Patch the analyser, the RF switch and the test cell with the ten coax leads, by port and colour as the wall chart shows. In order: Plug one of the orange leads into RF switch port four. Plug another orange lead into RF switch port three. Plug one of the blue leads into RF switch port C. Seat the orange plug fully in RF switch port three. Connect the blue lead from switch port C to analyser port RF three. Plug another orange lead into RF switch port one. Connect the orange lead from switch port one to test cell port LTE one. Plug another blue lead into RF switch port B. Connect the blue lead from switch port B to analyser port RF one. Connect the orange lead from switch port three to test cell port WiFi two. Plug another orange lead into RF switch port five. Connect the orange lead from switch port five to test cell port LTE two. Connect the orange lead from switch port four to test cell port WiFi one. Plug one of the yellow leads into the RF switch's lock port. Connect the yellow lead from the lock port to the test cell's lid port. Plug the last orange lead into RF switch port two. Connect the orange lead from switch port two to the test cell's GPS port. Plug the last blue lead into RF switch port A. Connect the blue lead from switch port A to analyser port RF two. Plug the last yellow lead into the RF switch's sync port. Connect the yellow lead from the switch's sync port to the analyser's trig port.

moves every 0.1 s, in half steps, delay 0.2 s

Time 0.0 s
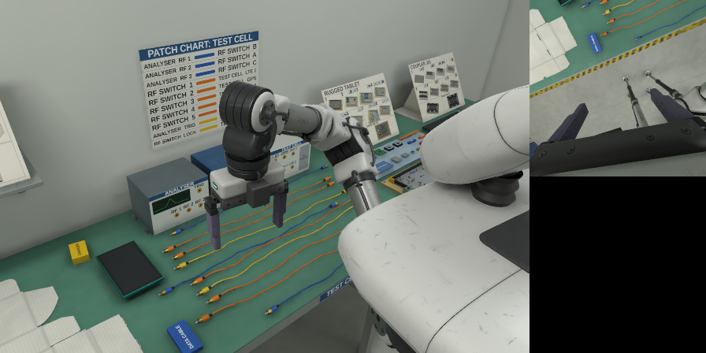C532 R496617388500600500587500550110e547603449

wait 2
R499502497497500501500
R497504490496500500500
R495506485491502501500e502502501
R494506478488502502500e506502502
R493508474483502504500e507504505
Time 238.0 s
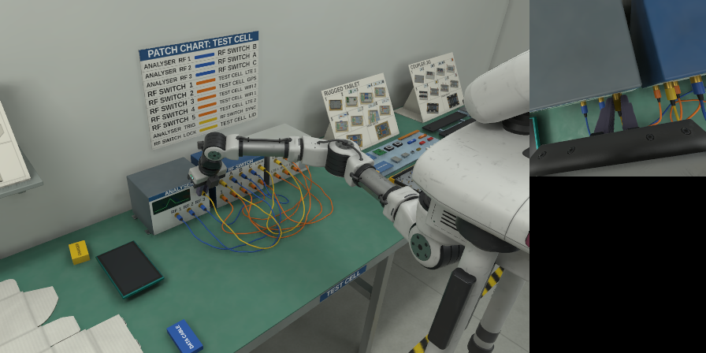C532 R453693531474591533578500562013e559643505

hold
hold
hold
hold
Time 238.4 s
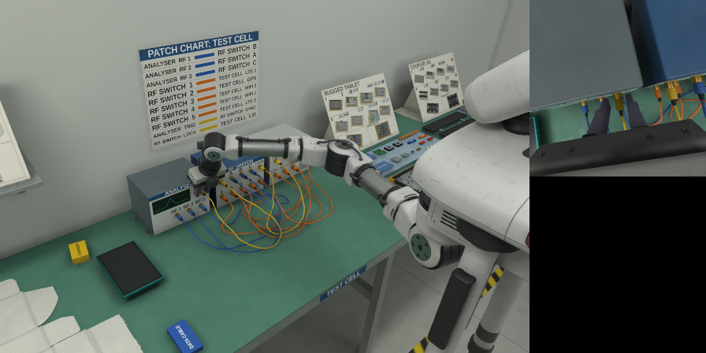C532 R453692531474591533578500562028e559643505

hold
R507484492
R516466488
R538450490e541466514
R559444499
R580446512
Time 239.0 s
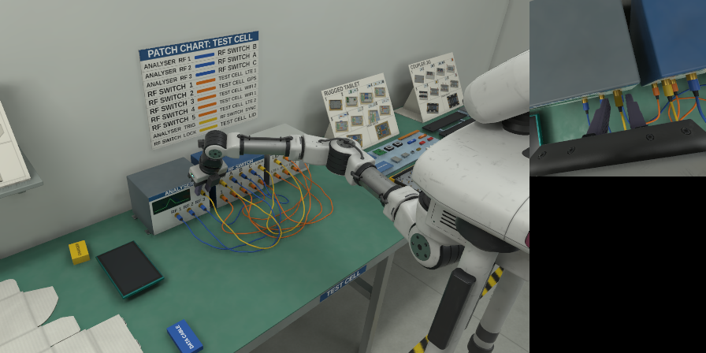C532 R455689530474591533578500562028e561642506

R589452520
R595458528e592476522
R597460529e595476516
R598462527e596482512
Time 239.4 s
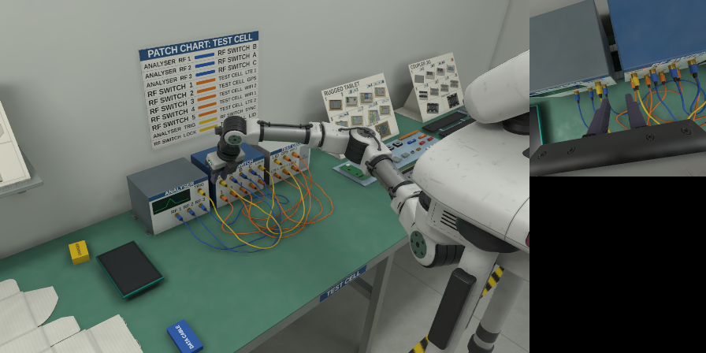C532 R470678531474591533578500562028e576636511

R597464526e593484507
R588468521e584484501
R575472515
R553480504
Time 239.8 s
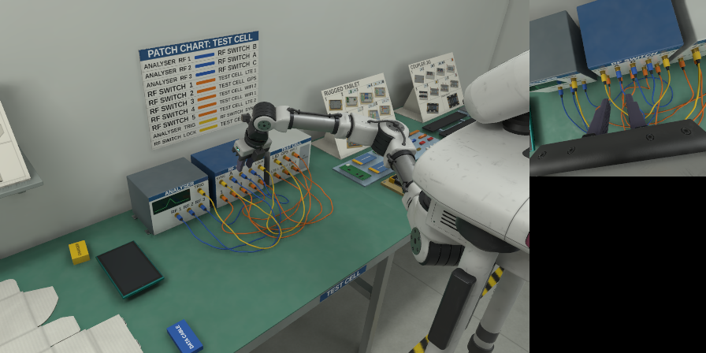C532 R490670537473591533578500562028e596631513

R532486496
R515492495500500500500
hold
hold
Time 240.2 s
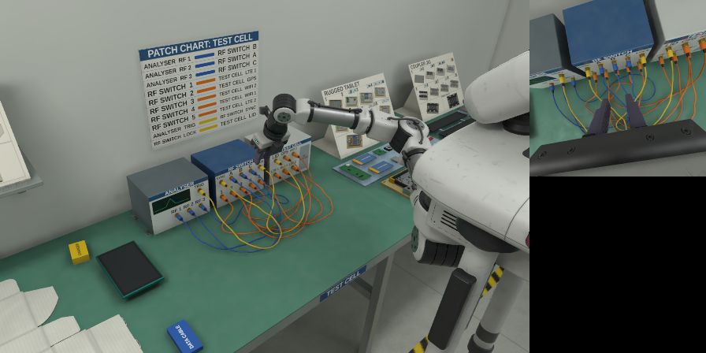C532 R502666539474591533578500562028e607630513

hold
hold
hold
hold
